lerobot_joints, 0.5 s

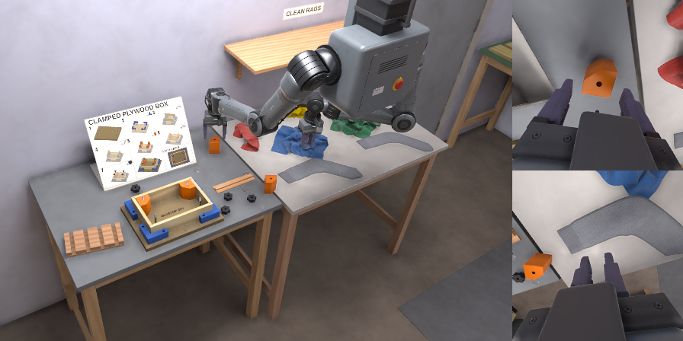R joints -10 13 -50 116 1 -100 63, 230 -18 167, 0 0 -100, -23 -97 0, 22. L joints 25 2 -1 56 -17 -81 -13, 560 238 92, 0 0 -100, -51 -86 0, 73. Torso joints 686. Base. Camera -944 1244 1420, 59 -49 -64, -59 -80 8
{"right_j1.pos": -10.1, "right_j2.pos": 12.9, "right_j3.pos": -49.9, "right_j4.pos": 116.2, "right_j5.pos": 1.5, "right_j6.pos": -99.7, "right_j7.pos": 62.8, "right_grip.pos": 24, "left_j1.pos": 25.1, "left_j2.pos": 2.2, "left_j3.pos": -1.1, "left_j4.pos": 56.4, "left_j5.pos": -17.3, "left_j6.pos": -81.3, "left_j7.pos": -13.3, "left_grip.pos": 78, "t1.pos": 686.2, "forward.pos": 0.0, "left.pos": 0.0, "turn_left.pos": 0.0}

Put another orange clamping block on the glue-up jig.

{"right_j1.pos": -10.1, "right_j2.pos": 12.9, "right_j3.pos": -49.9, "right_j4.pos": 116.2, "right_j5.pos": 1.5, "right_j6.pos": -99.7, "right_j7.pos": 62.8, "right_grip.pos": 24, "left_j1.pos": 25.5, "left_j2.pos": 2.6, "left_j3.pos": -2.1, "left_j4.pos": 53.2, "left_j5.pos": -16.5, "left_j6.pos": -77.9, "left_j7.pos": -13.4, "left_grip.pos": 72, "t1.pos": 686.2, "forward.pos": 0.0, "left.pos": 0.0, "turn_left.pos": 0.0}
